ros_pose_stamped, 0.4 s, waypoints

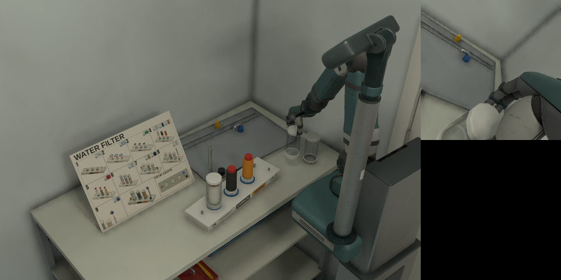R 446 -117 180, 0 0 -100, 95 -33 0, 51, tips 15 14 124, 24 80 125, 6 80 126. Base. Camera -696 1084 1378, 65 -46 -61, -58 -81 -1
pose: {position: {x: 0.4456, y: -0.1172, z: 0.1799}, orientation: {x: -0.814, y: -0.581, z: 0.001, w: 0.001}}
gripper: {position: 0.0511}
thumb: {thumb_x: 0.0154, thumb_y: 0.0136, thumb_z: 0.1245}
index: {index_x: 0.0237, index_y: 0.0800, index_z: 0.1255}
middle: {middle_x: 0.0057, middle_y: 0.0795, middle_z: 0.1255}
base: {forward: 0.0000, left: 0.0000, turn_left: 0.000}

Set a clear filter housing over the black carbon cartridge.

pose: {position: {x: 0.4421, y: 0.0028, z: 0.2627}, orientation: {x: -0.720, y: -0.694, z: 0.000, w: 0.001}}
gripper: {position: 0.0366}
thumb: {thumb_x: 0.0163, thumb_y: 0.0339, thumb_z: 0.1214}
index: {index_x: 0.0228, index_y: 0.0696, index_z: 0.1244}
middle: {middle_x: 0.0055, middle_y: 0.0684, middle_z: 0.1232}
